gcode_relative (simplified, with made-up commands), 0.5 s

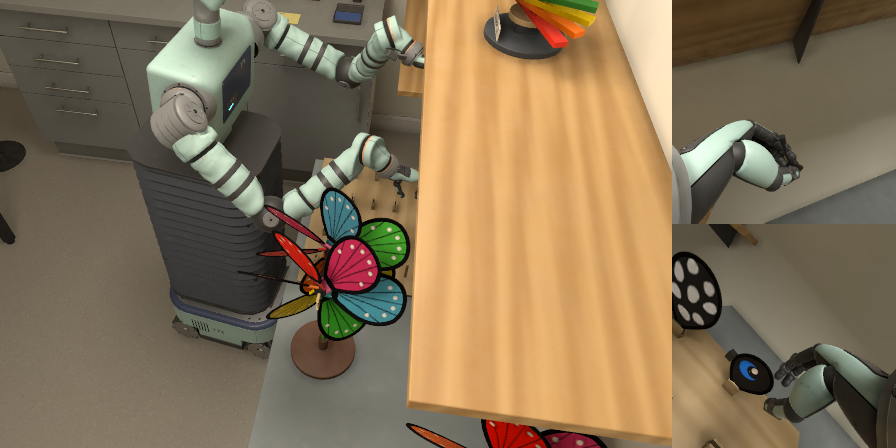R 597 -60 943, 15 5 -99, 97 20 16, 26, tips 13 20 104, 20 59 106, 5 58 105. L 627 55 1186, 42 -48 -77, -91 -25 -34, 5, tips 13 -30 104, 20 -48 105, 5 -47 105. Base. Camera 655 -1115 1994, -16 64 -75, 96 27 3

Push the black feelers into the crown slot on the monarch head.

T1 G91 G1 X48.3 Y40.7 Z-18.5 A-2.5 B7.5 C-3.6 S25.6
T2 G91 G1 X-0.1 Y1.1 Z0.0 A-0.1 B0.1 C0.0 S0.0
